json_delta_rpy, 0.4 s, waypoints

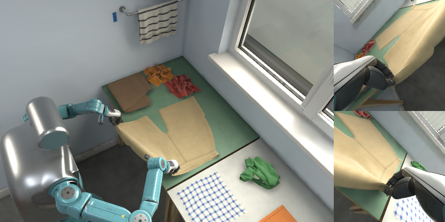R 574 -247 876, -8 0 -100, 100 0 -8, 1, tips 16 51 122, 22 67 124, 4 66 124. L 457 193 881, -8 0 -100, -100 0 8, 0, tips 16 -44 124, 21 -58 124, 5 -57 124. Base. Camera 188 -773 2218, 35 52 -78, 85 -52 3

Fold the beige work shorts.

{"right": {"position": {"x": -37.2, "y": 0.1, "z": 2.0}, "rotation": {"roll": -0.1, "pitch": 2.6, "yaw": 0.0}, "grip": 0.00, "thumb": {"thumb_x": 2.5, "thumb_y": 20.5, "thumb_z": -11.1}, "index": {"index_x": -0.8, "index_y": -14.7, "index_z": -4.4}, "middle": {"middle_x": 0.2, "middle_y": -5.5, "middle_z": -1.7}}, "left": {"position": {"x": -37.1, "y": 0.7, "z": 1.5}, "rotation": {"roll": -0.1, "pitch": 2.1, "yaw": 0.1}, "thumb": {"thumb_x": 2.7, "thumb_y": -25.6, "thumb_z": -13.4}, "index": {"index_x": -1.0, "index_y": 14.9, "index_z": -6.4}, "middle": {"middle_x": 0.1, "middle_y": 9.1, "middle_z": -4.2}}}
